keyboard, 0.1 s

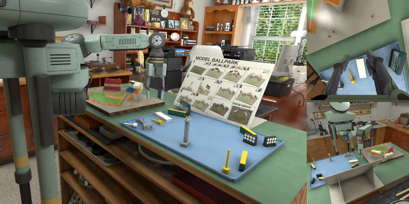R 18 259 1029, 0 100 1, 94 0 33, 47. Base. Camera 349, 1 27 96, 100 -5 0

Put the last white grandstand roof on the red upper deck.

> d11 f11 s17 q3
